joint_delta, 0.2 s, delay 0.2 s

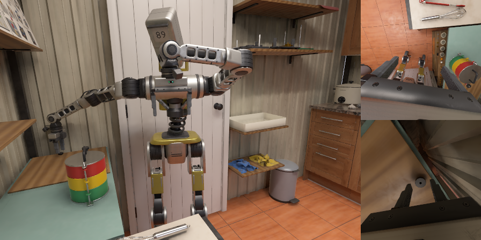R joints 105 128 -134 36 111 -65 1, -148 -727 42, 0 0 -100, -100 8 0, 46. L joints 111 8 -87 85 -70 97 -101, 403 -31 364, 0 0 -100, 0 -100 0, 110. Torso joints 471. Base. Camera 1109 -59 503, -97 8 -23, 9 100 -3

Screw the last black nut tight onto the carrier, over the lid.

R558490469447487499477500 B500500500
